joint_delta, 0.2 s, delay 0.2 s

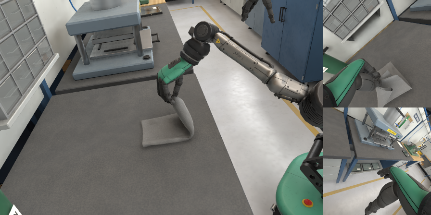R joints 104 20 -79 113 -116 101 -91, 428 48 379, 0 0 -100, 100 0 0, 96, tips 15 -12 123, 21 106 124, 4 106 125, -13 107 122, -28 104 102. L joints 8 62 21 103 37 -87 41, 465 571 293, 3 4 -100, -71 -70 -5, 0, tips 14 -40 125, 21 -52 126, 3 -50 125, -12 -47 121, -28 -49 110. Torso joints 255. Camera 14 1053 706, 60 -57 -56, -75 -65 -14

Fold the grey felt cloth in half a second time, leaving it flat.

R500500500499500500500500 L748525276283569496432500t503480492i499513495m501505497r500499500l500500500
